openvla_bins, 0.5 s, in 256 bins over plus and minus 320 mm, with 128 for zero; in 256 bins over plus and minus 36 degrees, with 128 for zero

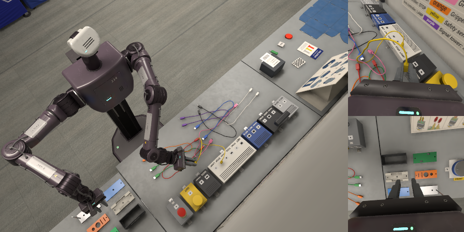R -355 452 1195, 26 60 76, -74 63 -24, 30. L 110 257 1324, 86 27 44, 5 81 -58, 12. Base. Camera 1438, -10 -46 -88

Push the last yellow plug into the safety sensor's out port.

128 128 128 128 128 128 68 112 155 114 145 204 187 0 128 128 128
